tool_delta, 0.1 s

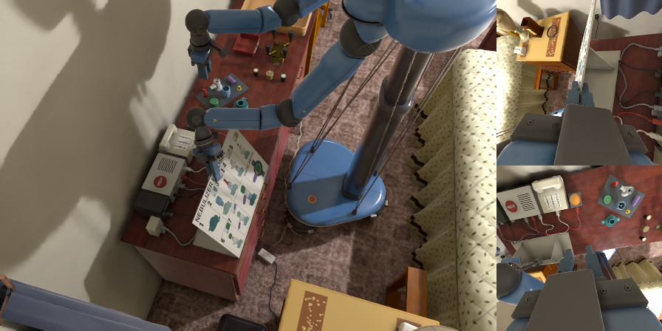R -182 1051 983, -1 100 0, 29 0 96, 26. L -149 1227 645, 24 73 -64, -83 50 25, 7. Base. Camera 1470, -2 87 49, 100 3 0

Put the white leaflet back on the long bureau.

R501500500500500500500 L505516493500501499493 B500500500
